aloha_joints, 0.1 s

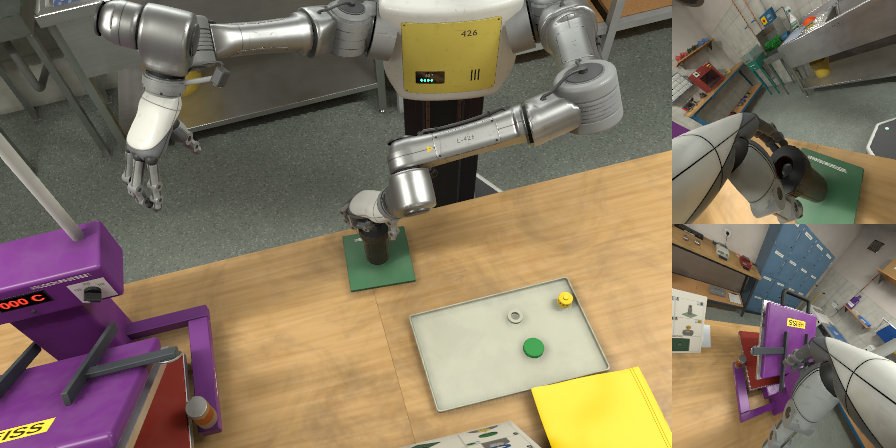R joints 101 79 -49 65 -113 106 -150, 630 -478 505, 0 0 -100, 87 -50 0, 104, tips 9 -10 133, 25 112 135, 7 113 135, -11 113 131. L joints 109 25 -91 93 136 -45 -45, 508 -179 145, 0 2 -100, 45 89 2, 77, tips 11 -4 134, 26 -97 136, 6 -97 135, -11 -43 71. Torso joints 725. Camera 1267 -86 1321, -54 -12 -83, -5 99 -12
[1.897, 0.432, -1.581, 1.631, 2.368, -0.782, -0.786, 0.74, 0.011, -0.004, 0.134, 0.026, -0.097, 0.136, 0.006, -0.097, 0.135, -0.011, -0.043, 0.071, 1.765, 1.372, -0.847, 1.132, -1.965, 1.852, -2.613, 1.00, 0.009, -0.010, 0.133, 0.025, 0.112, 0.135, 0.007, 0.113, 0.135, -0.011, 0.113, 0.131, 0.725]

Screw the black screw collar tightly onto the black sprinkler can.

[2.119, 0.441, -1.849, 1.805, 2.362, -0.366, -0.381, 0.74, 0.011, -0.004, 0.134, 0.026, -0.097, 0.136, 0.006, -0.097, 0.135, -0.011, -0.043, 0.072, 1.765, 1.373, -0.846, 1.131, -1.965, 1.851, -2.616, 1.00, 0.009, -0.010, 0.133, 0.025, 0.112, 0.135, 0.007, 0.113, 0.135, -0.011, 0.113, 0.131, 0.725]
